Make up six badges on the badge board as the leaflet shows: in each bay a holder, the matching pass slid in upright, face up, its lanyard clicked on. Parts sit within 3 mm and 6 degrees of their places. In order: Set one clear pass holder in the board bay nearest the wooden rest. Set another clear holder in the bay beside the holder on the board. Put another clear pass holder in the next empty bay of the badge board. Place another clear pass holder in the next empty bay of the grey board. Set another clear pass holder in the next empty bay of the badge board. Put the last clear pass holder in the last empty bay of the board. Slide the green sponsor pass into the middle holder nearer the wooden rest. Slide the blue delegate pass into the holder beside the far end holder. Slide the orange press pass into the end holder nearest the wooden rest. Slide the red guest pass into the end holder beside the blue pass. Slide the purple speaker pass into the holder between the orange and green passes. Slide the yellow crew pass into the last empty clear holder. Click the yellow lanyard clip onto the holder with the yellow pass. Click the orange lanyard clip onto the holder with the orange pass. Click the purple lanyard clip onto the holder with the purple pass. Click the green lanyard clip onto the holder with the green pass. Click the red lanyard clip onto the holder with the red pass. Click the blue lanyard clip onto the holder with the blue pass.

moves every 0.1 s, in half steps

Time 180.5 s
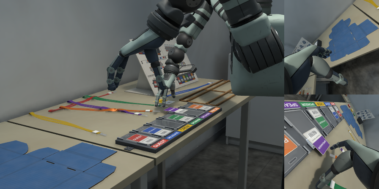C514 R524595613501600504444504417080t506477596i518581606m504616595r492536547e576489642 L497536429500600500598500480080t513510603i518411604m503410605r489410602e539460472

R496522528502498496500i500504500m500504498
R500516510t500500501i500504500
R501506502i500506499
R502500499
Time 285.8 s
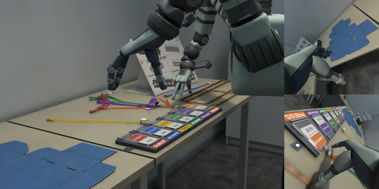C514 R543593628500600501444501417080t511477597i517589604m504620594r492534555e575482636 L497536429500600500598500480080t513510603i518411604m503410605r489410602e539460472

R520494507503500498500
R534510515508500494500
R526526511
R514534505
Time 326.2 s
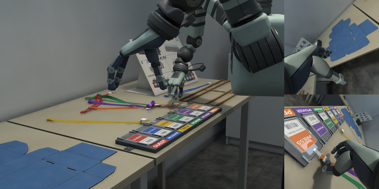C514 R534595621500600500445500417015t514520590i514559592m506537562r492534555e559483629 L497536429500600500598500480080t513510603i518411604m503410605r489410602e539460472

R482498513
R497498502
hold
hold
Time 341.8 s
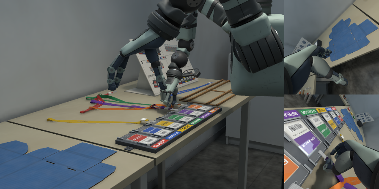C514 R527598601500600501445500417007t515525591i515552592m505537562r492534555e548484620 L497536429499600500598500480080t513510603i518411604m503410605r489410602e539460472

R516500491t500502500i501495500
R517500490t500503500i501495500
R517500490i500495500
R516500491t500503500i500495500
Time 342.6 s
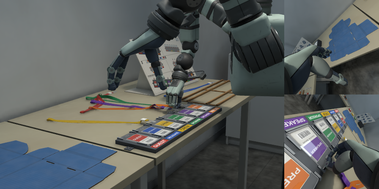C514 R532600597500600500445500417000t514532591i517543592m505537562r492534555e547485620 L497536429500600500598500480080t513510603i518411604m503410605r489410602e539460472

R503518500t500505500
R503522500t500503499i499499499
R503526500t501506496i501493496m500500499
R503532500t503515491i503486491m501500497r500500498
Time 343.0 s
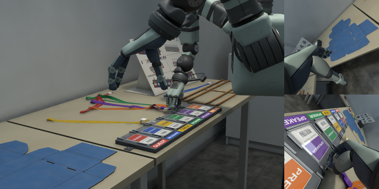C514 R532601597499600500445499417000t514533588i516542589m505537562r492534555e546488622 L497536429499600500598501480080t513510603i518411604m503410605r489410602e539460472

Rt505522485i505481485
Rm500500497r500500497
Rt504522487i504482487m500500497
R504526505r500500498
Rm500500497r500500498
R505524504r500500498
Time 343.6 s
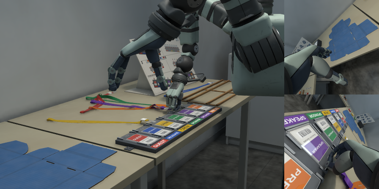C514 R531602597499600499445499417000t514533587i517541588m506537557r492534551e546488622 L497536428499600500598501480080t513510603i518411604m503410605r489410602e539460472

R505508504t503515493i502489493m500499500r499500500 L500498503
R504492505t501500501i499505501m500501503r500500503
R501480504t500489502i498516502m500501504r500500505
R495470506t500487502i497517502m500500504
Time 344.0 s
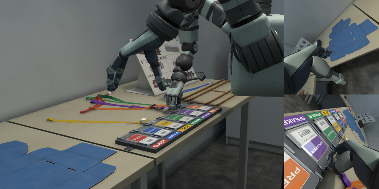C514 R531600598500600500445500417000t515532589i516546590m505537558r492534553e547486621 L497536429500600500598500480080t513510603i518411604m503410605r489410602e539460472

R482472516t499487503i498513502m500500502
R466480525t500494501m500499503
R454488532
R455496531
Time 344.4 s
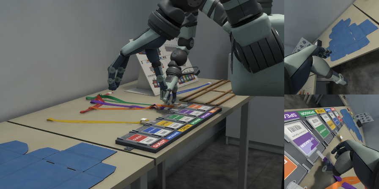C514 R525595602500600501445500416015t514520591i514559592m505537562r492534555e549483619 L497536429499600500598501480080t513510603i518411604m503410605r489410602e539460472

R473498517
R492498506
hold
hold
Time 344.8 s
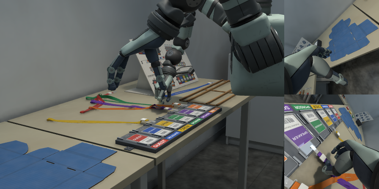C514 R521595605500600500445500417015t514520591i514559592m505536562r492534555e548483619 L497536429500600500598500480080t513510603i518411604m503410605r489410602e539460472

R496498518500498500500
R490496540500496500500
R482496560500490500500
R480498574500484500500
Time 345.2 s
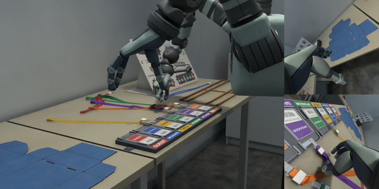C514 R519595612500600500448500414015t514520591i514559592m505536562r492534555e549485622 L497536429500600500598500480080t513510603i518411604m503410605r489410602e539460472

R480504580500482500500
R479510575500482500500
R484520556500488500500
R492524533500494500500
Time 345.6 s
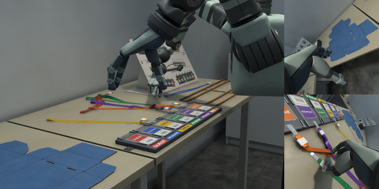C514 R514597627500600500459500409015t514520591i514559592m505536562r492534555e550493629 L497536429500600500598500480080t513510603i518411604m503410605r489410602e539460472

R498516514
hold
hold
hold
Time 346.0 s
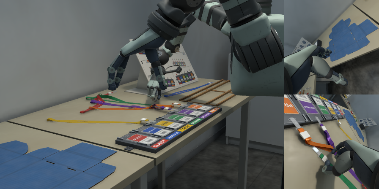C514 R514599629500600500460500409015t514520591i514559592m505536562r492534555e549495630 L497536429499600500598500480080t513510603i518411604m503410605r489410602e539460472

hold
R497512500500502500500
R496524501498504501500
R497526500
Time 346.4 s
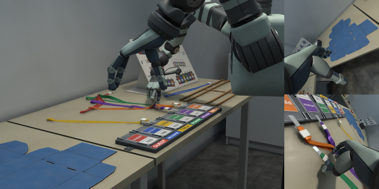C514 R513602629500600500458500409015t514520591i514559592m505536562r492534555e549498631 L497536429499600500598500480080t513510603i518411604m503410605r489410602e539460472

R500520500501502502500
R502512499
R503506498
hold
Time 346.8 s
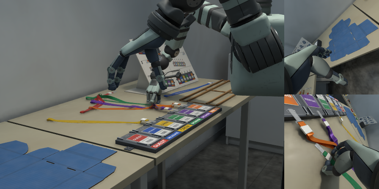C514 R513605629500600500458500409015t514520591i514559592m505536562r492534555e548500632 L497536429500600500598500480080t513510603i518411604m503410605r489410602e539460472

hold
hold
Rt500504500i500497500
Rt500505500i500495500
hold
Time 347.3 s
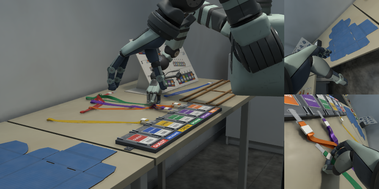C514 R513605629500600500458500409010t514524591i514556592m505536562r492534555e548500632 L497536429500600500598500480080t513510603i518411604m503410605r489410602e539460472

Ri500495500
R502500499i500495500
Rt500498500i500499500
Rt500500499i500498499m500500499
Rt500503498i501496498m500500497r500500498
Rt500505497i501495497
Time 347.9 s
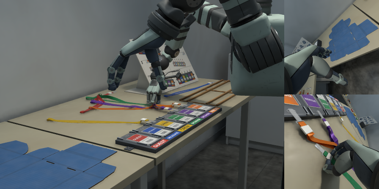C514 R513605629500600500458500409008t514524590i515552591m506537561r492534555e548500632 L497536429500600500598500480080t513510603i518411604m503410605r489410602e539460472

Rm500500497r500500497
Rt501506498i501493498m500500497
Rr500500498
Rm500500497r500500498
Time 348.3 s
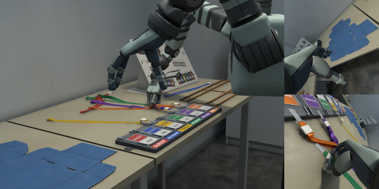C514 R513605629500600500458500409007t515524590i515552592m506537557r492534552e548500632 L497536429499600500598500480080t513510603i518411604m503410605r489410602e539460472

Rr500500498
hold
R496498505i501494497m500500498r500500498
R484496512
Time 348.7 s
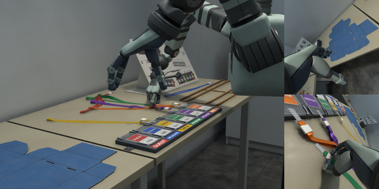C514 R512605630500600500457500410007t515524591i515552592m506537555r492534550e548500632 L497536429499600500598500480080t513510603i518411604m503410605r489410602e539460472

R480480510
R488452497m500501498r500501498
R488434474500502500500
R480434445500506500500
